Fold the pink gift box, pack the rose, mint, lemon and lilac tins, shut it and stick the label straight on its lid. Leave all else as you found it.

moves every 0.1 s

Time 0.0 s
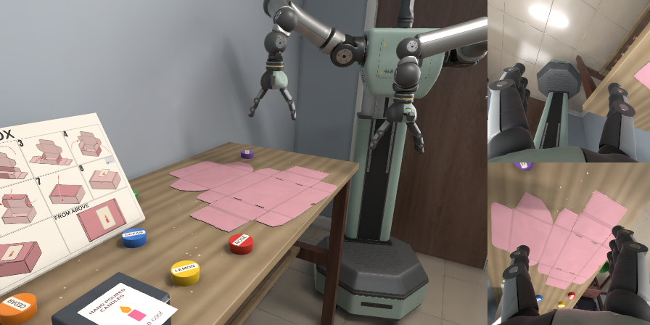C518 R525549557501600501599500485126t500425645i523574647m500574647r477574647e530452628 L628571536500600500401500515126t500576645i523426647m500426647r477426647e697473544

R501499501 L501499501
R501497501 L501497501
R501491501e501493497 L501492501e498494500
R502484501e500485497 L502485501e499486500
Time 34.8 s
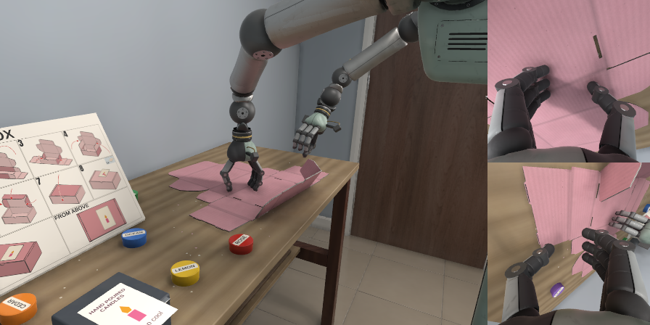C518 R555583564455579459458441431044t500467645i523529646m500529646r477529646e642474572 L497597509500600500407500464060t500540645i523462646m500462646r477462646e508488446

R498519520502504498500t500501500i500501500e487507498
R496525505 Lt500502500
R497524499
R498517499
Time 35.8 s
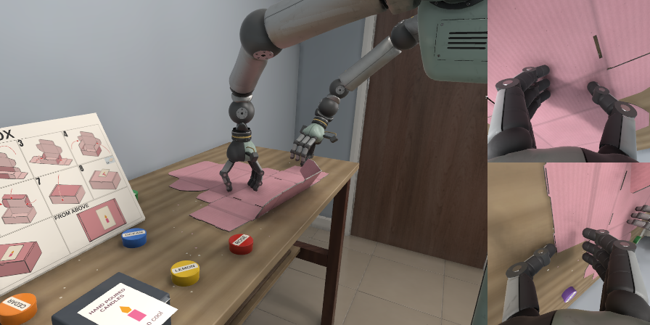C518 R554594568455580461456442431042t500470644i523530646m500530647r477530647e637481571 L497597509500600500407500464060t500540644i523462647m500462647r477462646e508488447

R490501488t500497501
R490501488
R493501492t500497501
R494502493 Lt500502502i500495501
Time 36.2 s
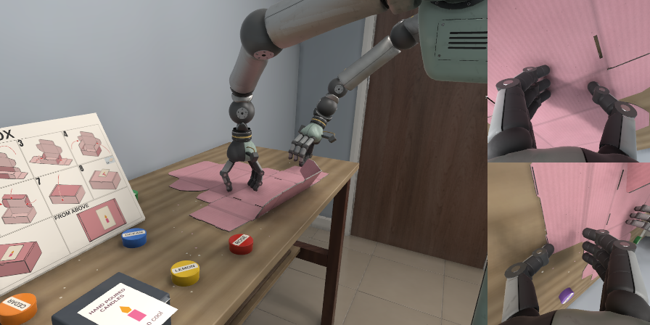C518 R552593565455581462455443431046t500466645i523530646m500530647r477530647e636480570 L497597509500600500407500464060t500540645i523463647m500463647r477463647e508488447

L502518497
R494503494t500502501
R494504493 Lt500501501
R493502492499499500500t500503501 Lm500495501
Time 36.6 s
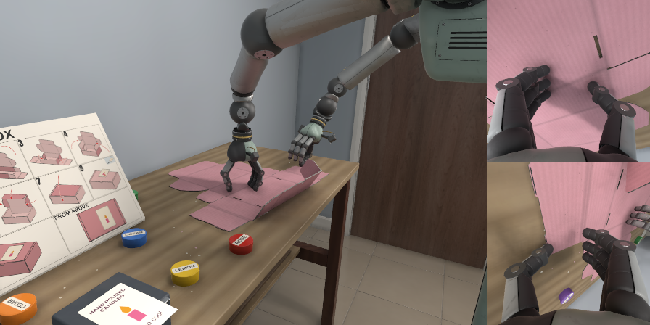C518 R552593565456582463455444431047t500465645i523530646m500530647r477530647e635480570 L497597509500600500407500464060t500540645i523463647m500463647r477463647e508488447

R493501492501499500500t500504501 Li500494501
R493499491502499499500t500505500
R492496491503499497500t500507500 Lr500500501
R492494491504499496500t500509499
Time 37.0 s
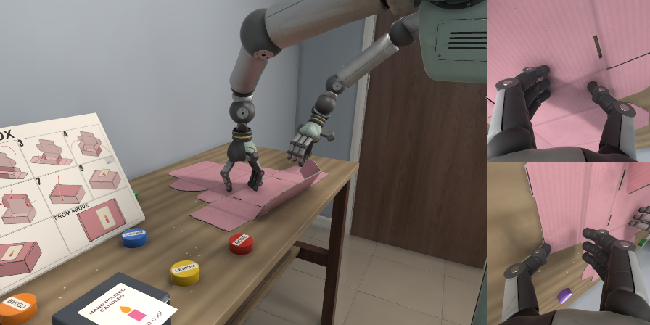C518 R551593564458584466453448428050t500462646i523530646m500530647r477530647e634478571 L497597509500600500407500464060t500540645i523462647m500462647r477462647e508488446

R491491491505500496500t500512498
R491489490506500495500t500514498
R490489489507499495500t500516497 Lr500500501
R489490488508499494500t500517497 Lr500499500
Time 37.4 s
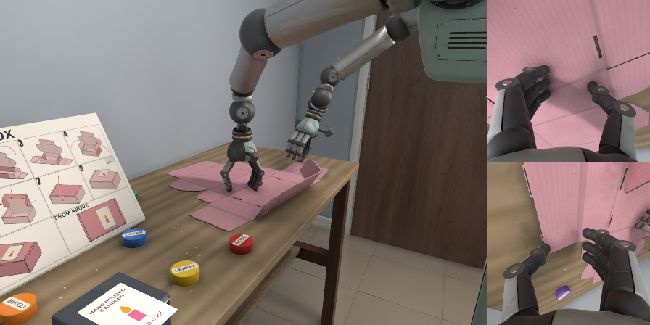C518 R550589562467592477448462423052t500461646i523530646m500530647r477530647e630473571 L497597509500600500407500464060t500540645i523462647m500462647r477462647e507488446

R488490487508499493500t500519497 Lr500499500
R488489486509499493500t500519496 Li500494501r500499500
R487490485509499493500t500520496
R487491484509499493500t500521496 Lr500500501
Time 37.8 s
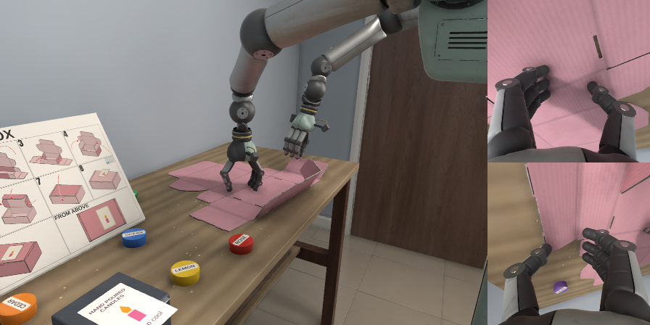C518 R547584559479597492445481419048t500464645i523530646m500530647r477530647e621468569 L497597509500600500407500464060t500540645i523462646m500462647r477462646e508488446

R487493484509499493500t500520496
R487495485509499493500t500520496
R487496485509500492500
R487498485509500493500t500516496
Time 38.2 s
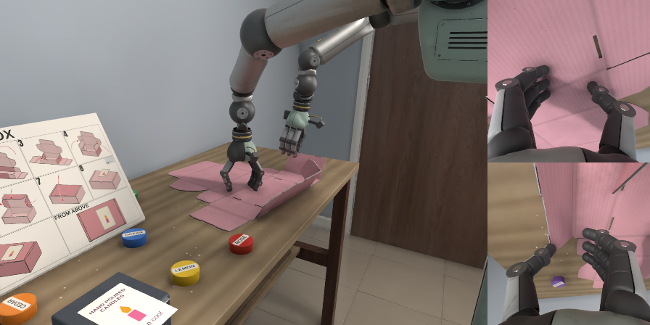C518 R544581556490599506444499417042t500470644i523530646m500530647r477530647e607464564 L497597509500600500407500464060t500540645i523462646m500462647r477462647e508488446

R489499486508500493500t500513497
R493501491505500496500t500510498
Rt500505499 Lr500501500
R499503499t500501500 Lr500501500
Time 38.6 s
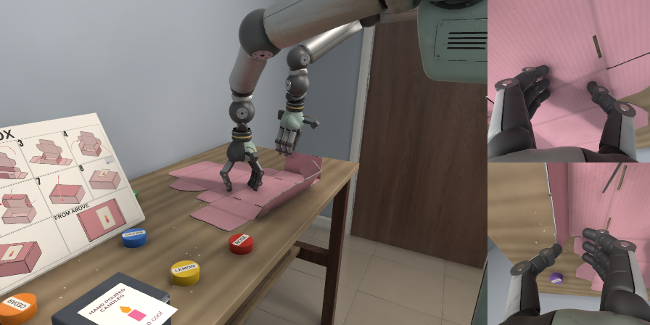C518 R541579552498599517444513418032t500480642i523530646m500530647r477530647e598464559 L497597509500600500407500464060t500539645i523461646m500461647r477461647e508488446

Rt500498501
Rt500496502 Li500495501
Rt500494502
Rt500494502 Lt500503500
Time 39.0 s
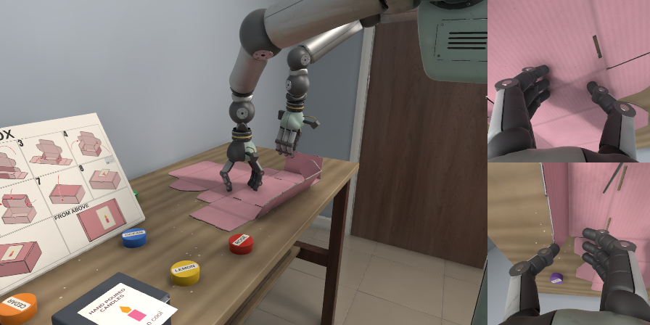C518 R541579552498599516444513418037t500475644i523530646m500530647r477530647e598464559 L497597509500600500407500464060t500539645i523461646m500461647r477461647e508488446

R499500501t500495501
R502498508495501504500t500497501 Li500496501
R507496517490503509500t500497500 Lt500503501r500501500
R505495522486504513500
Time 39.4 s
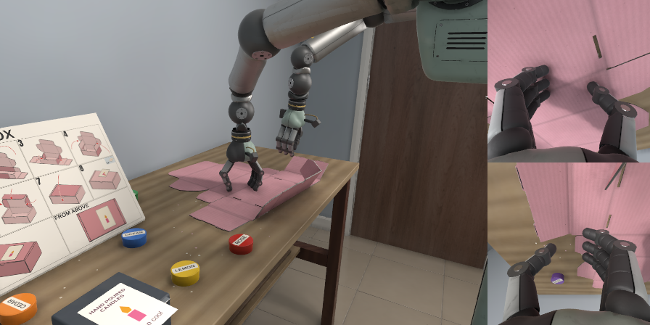C518 R542579555492599510442503418042t500470645i523530646m500530647r477530647e606464563 L496597509500600500407501464060t500539644i523461646m500461646r477461646e508488446

R499495523485503514500 Lm500497501
R485497520483500516500 Li500496502
R471500516482497518500 Lr500501501
R473505509483496516500
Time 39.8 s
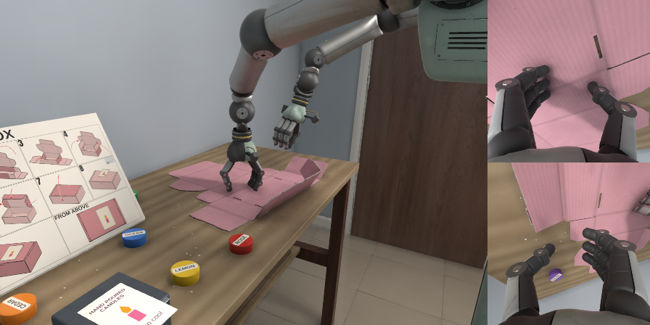C518 R536577563469594485445470422043t500469645i523530646m500530647r477530647e621468569 L497597509500600500407500464060t500540644i523462646m500462646r477462646e508488446

R481511501484496514500
R488517493486497511500
R492522490488498510500 Lt500502502
R494526491493498507500e494523494
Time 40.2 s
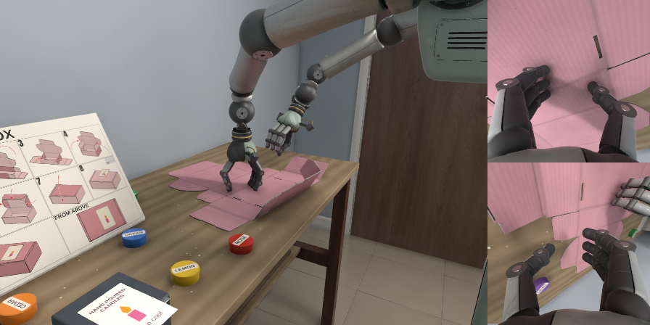C518 R530583561454582464456445429044t500468645i523530646m500530647r477530647e623479568 L497597509500600500407500464060t500540645i523462647m500462647r477462647e508488446

R496530493
R496525496
R498519498 Li500495501
R498510500
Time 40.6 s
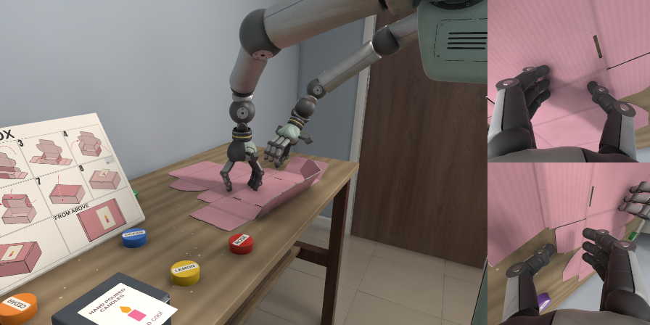C518 R529594559453580462458442430044t500468645i523530646m500530647r477530647e620486565 L497597509500600500407500464060t500540645i523462647m500462647r477462647e508488447

Lt500502501i500495501r500501500
hold
Rt500498501
Rt500497501
R495501493
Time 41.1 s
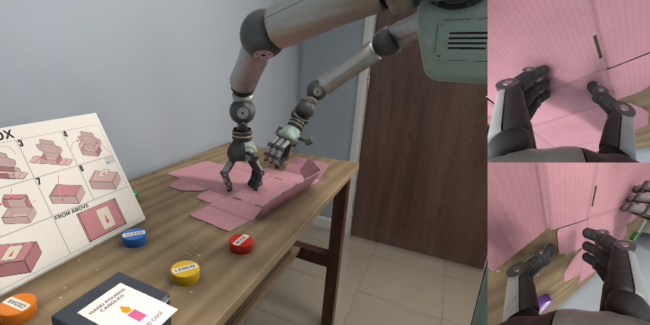C518 R529594559453580463458442430042t500470644i523530646m500530647r477530647e619487565 L497597509499600500407499464060t500540645i523462647m500462647r477462647e508488447

R490500487t500496501 Li500494501
R490500487 Lt500502500
R494501492
R496501494499500500500
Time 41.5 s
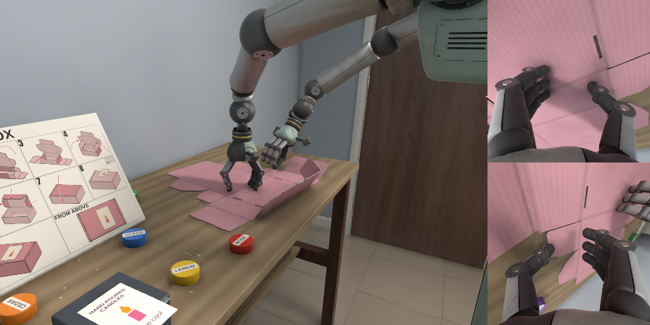C518 R526594556453580463458443430045t500467645i523530646m500530647r477530647e618487565 L497597509500600500407500464060t500540645i523462646m500462646r477462646e508488447

R496502495 Lm500496501
R496503495499500500500
R496503494 Lr500500501
R495501493500500499500t500501500
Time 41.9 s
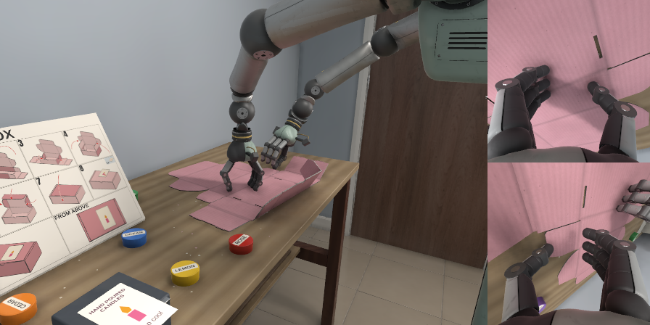C518 R526593555453580464457443430046t500466645i523530646m500530647r477530647e618487565 L497597509500600500407500464060t500540645i523462646m500462646r477462646e508488447

R495500493501499498500
R495498493502499498500t500504500
R494496493504499497500t500506500 Lt500501501m500495501
R494493492505500496500t500508500
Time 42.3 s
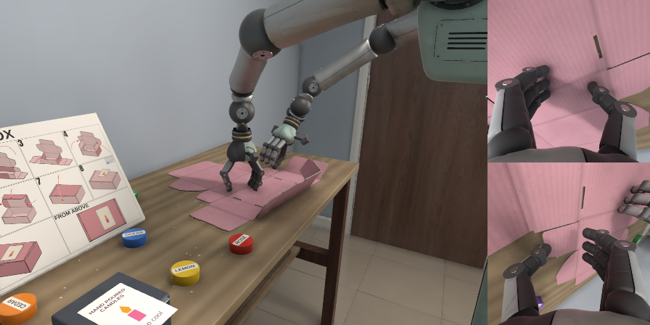C518 R525593554456583467455447428050t500462645i523530646m500530647r477530647e615484564 L497597509500600500407500464060t500540645i523462646m500462646r477462646e507488446

R493491492506500495500t500510499
R492490491507499494500t500512499 Li500494502
R491490490508499494500t500513499
R491490489508500494500t500514498
